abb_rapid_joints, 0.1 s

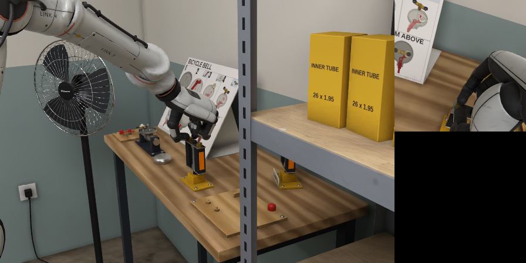R joints -10 15 103 -33 27 60, 737 121 118, 18 30 -94, 87 -50 1, 0, tips 22 51 154, 26 80 157, 9 64 89, -15 60 80, -31 59 73. Torso joints 441. Camera -137 -647 506, 73 62 -30, 64 -77 -4
MoveAbsJ [-10.3,15.3,102.5,-33.0,27.2,60.5], vmax, fine, tool0;
g_MoveTo 0.0;
Set_thumb [22.3,50.8,154.5];
Set_index [25.8,79.5,156.9];
Set_middle [9.2,63.8,88.8];
Set_ring [-14.5,60.2,79.6];
Set_little [-31.2,59.4,72.5];
Set_torso [440.9];

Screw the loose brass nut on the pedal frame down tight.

MoveAbsJ [-11.9,15.5,102.1,-40.6,30.7,69.4], vmax, fine, tool0;
g_MoveTo 0.5;
Set_thumb [27.2,71.2,143.9];
Set_index [29.9,60.3,145.2];
Set_middle [9.2,63.8,88.7];
Set_ring [-14.9,60.7,79.2];
Set_little [-30.6,59.3,72.6];
